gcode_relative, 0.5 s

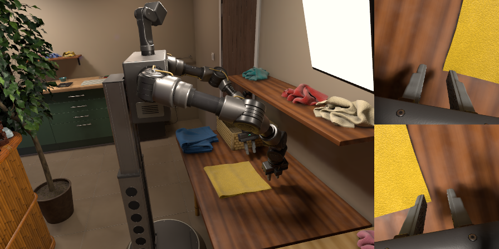R 613 -191 69, 13 35 -93, 98 6 16, 33. L 584 74 69, 12 -29 -95, -99 -14 -8, 33. Base. Camera 150 -1174 822, 5 92 -40, 100 -8 -6

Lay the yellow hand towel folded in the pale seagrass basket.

T1 G91 G1 X-16.1 Y-1.7 Z5.5 A-1.5 B3.2 C-19.0 S35.8
T2 G91 G1 X-16.1 Y-3.6 Z5.0 A0.9 B2.5 C18.9 S35.8
